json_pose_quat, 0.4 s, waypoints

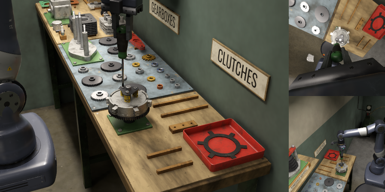R 434 119 303, 0 0 -100, 67 -74 0, 31. Base. Camera 83 -880 715, 33 79 -51, 92 -39 0
{"arm": {"position": [0.434, 0.119, 0.303], "rotation": [0.001, 0.933, 0.361, -0.003], "gripper": 0.031}, "base": [0.000, 0.000, 0.000]}

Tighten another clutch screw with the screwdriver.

{"arm": {"position": [0.434, 0.116, 0.299], "rotation": [0.001, 0.993, -0.119, -0.004], "gripper": 0.021}}
